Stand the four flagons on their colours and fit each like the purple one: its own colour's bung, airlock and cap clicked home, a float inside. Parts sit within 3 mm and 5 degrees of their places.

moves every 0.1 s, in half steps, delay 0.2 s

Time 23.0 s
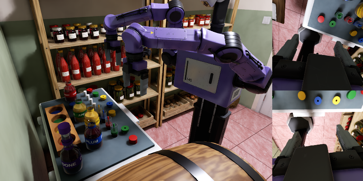C528 R465589504500600500434500575094e547519495 L497589415500600500434500575094e581543410

hold
R500494500 L500494500
R500480500e500482500 L500480500e500482500
R500460500e500464500 L500460500e500464500
R500444500e502448500 L500444500e500446502
R502438500e502444502 L502438500e500444502
R502440500e502446502 L502440500e500446502
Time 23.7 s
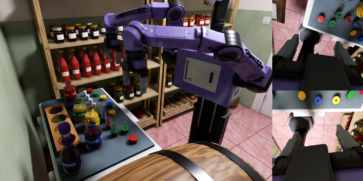C528 R465585504500600500434500575094e547514496 L497585415500600500434500575094e580538410

R500452500e500448500 L500452500e500448498
R500472500e498460498 L500472500e501460496
hold
hold
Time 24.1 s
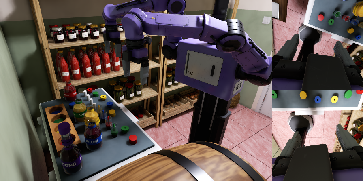C528 R465575504500600500434500575094e547506496 L497575415500600500434500575094e580529410

hold
hold
hold
R499504484500502500497 L521498506
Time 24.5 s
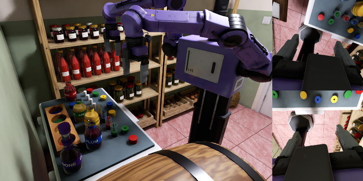C528 R465575504500600500434500575094e547505495 L497575415500600500434500575094e581528410

R496516465500504500491 L545498510
R492544438500506500500e487510480 L582498518
R491570417500508500495e477514478 L608498522
R489592407500508500500e466514482 L627498527
R488600403500510500494e460516483 L631500530
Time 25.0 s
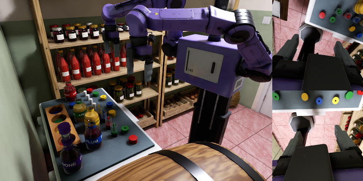C528 R463581496500600500436500577080e545506493 L508574418500600500434500575094e591520405

R486602404500510502500e451516488 L633500532
R486602404498510502495e448522485 L631500532
R486602404498510502500e442526484 L631500532
R488600403498510502494e441536476 L631500530e607482477
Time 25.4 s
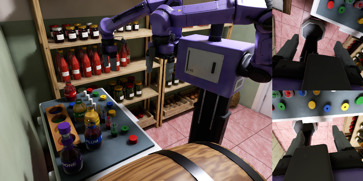C528 R461596482500600501440500580069e537509490 L527574422499600500434500575094e610511400

R488600401500510502500e443544466 L631500530e600500460
R487598405500510500497e441550466 L629500530e588520444
R489586417500508500500e451548467 L609498524e569530440
R490568436498506500500 L584498518e551530452
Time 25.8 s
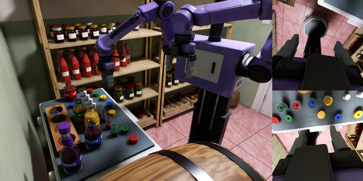C528 R459613466500600501445500583060e527516485 L549575428499600500434499575094e628510394

R492540460 L549498510e527520470
R495518481498502502500 L523500506e511512486
R499504496
L502500502
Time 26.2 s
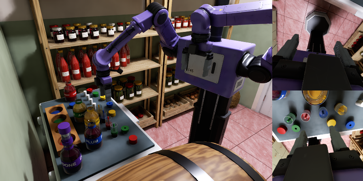C528 R458623455500600500448500585060e522522481 L563574430499600500434499575094e635514388

hold
B500500499
B496500492
B489500479
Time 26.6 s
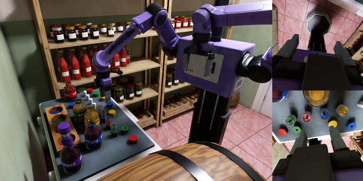C528 R458624455500600500448500585060e523522481 L563574431500600500434500575094e635514387

B481501463
R503498509 L503498509 B474501448
R502496511 B467502436
B462502428
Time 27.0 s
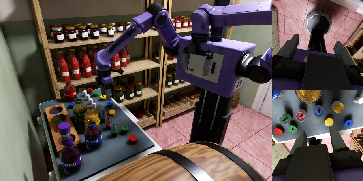C528 R459624468500600500454500589060e527522492 L562575436500600501439500579094e631514389

R501498504 B460503422
L502498500 B460503421
B460503422
B462503428
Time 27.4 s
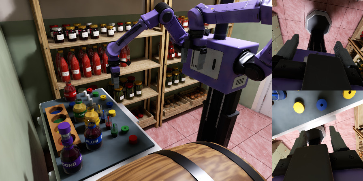C528 R470624508500600500472500596060e542522518 L565574456500600500456500590094e622514396

B467502436
B473502448
R499500496 L499502496 B480501462
B487501477
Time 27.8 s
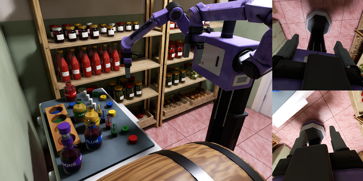C528 R490623546500600500493500600060e559522538 L572574475500600500476500597094e615514403

R495500493 B496500489
R495502493 L497502495 B505500488
L497500495 B514500475
R496504499 L494500499 B521500457
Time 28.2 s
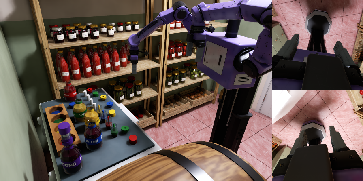C528 R495623552500600500498500600060e563522542 L573574478500600500480500598094e613514405

R495504505 B527499442
B532498430
R499502508 B537498423
R501500504 L499500504 B539497420
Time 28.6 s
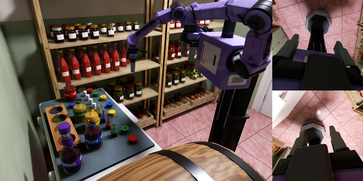C528 R492624567500600500509500600060e559522551 L562574484500600500492500600094e590514408

B540497419
B538497420
L502500502 B535498427
B531498436
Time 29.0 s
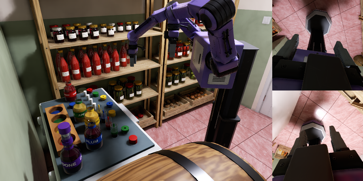C528 R494624600500600500533500595060e555522567 L541574503500600500516500599094e554514420

B525499448
B518499463
R501498496 B510499479
R501496494 L505498493 B504500495
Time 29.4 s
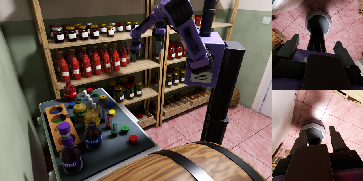C528 R500624621500600500547500588060e555522578 L531575518500600500531500595094e532514433

B502500509
R501496494 B504500521
B508500531
R494502497 L494502499 B511500541
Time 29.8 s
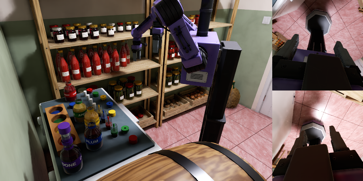C528 R498623620500600500546500589060e553522578 L531574517500600500530500595094e531514433

R492504499 B514500549
B516500558
B518501565
B519501573
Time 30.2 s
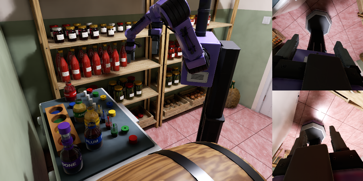C528 R482624609500600500536500593060e540522572 L526575510500600500520500598094e536514425

R501498496 B521501578
B522501582
R498500498500498500500 L498500498 B524502587
B524502590
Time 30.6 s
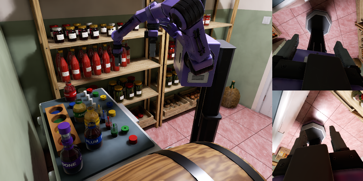C528 R457624584500600500517500599060e520522558 L520574496500600500500500600094e547514415

B525502591
B524502589
B524502588
B523502586
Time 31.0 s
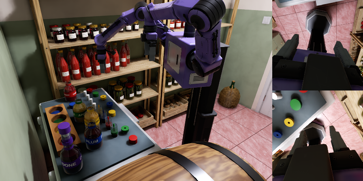C528 R434624547500600500492500600060e501522538 L516575477500600500475500597094e562514405

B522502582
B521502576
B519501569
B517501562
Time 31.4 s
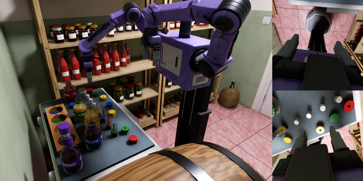C528 R420624504500600500466500594060e489522516 L517575457500600500451500587094e579514400

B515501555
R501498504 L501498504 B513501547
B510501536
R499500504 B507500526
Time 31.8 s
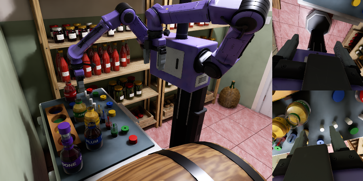C528 R417624479500600500453500588060e483522499 L520575447500600500439500580094e590514399

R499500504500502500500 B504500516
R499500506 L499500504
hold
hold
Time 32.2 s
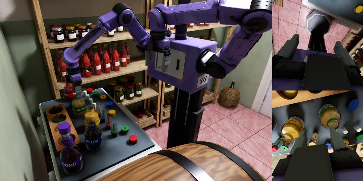C528 R417624467500600500448500585060e482522493 L522574442500600500434500575094e594514399

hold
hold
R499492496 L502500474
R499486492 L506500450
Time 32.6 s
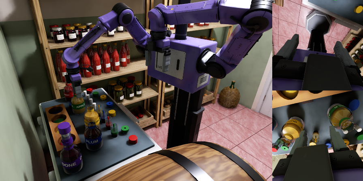C528 R417624468500600500448500586060e482522493 L522574442500600500434500575094e593514399

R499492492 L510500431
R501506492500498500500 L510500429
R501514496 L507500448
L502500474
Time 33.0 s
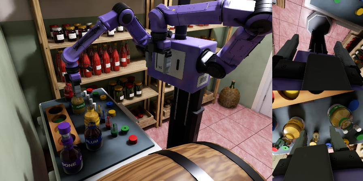C528 R417623467500600500448500586060e482522493 L523575433500600500434500575094e598517395

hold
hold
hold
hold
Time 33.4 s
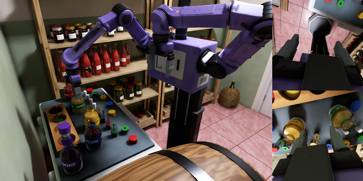C528 R416624467500600500448500585060e481523493 L523575430500600500434500575094e599518394

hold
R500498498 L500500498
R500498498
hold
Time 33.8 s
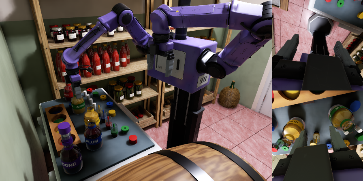C528 R417624467500600500448500585060e481523493 L523575430500600500434500575094e599518394

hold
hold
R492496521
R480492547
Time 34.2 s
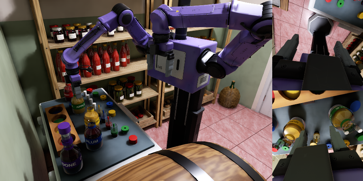C528 R417624466500600500448500585060e481522493 L523575430500600500434500575094e599518394

R464486585 L500500500
R456486604
R459498601
R469512578
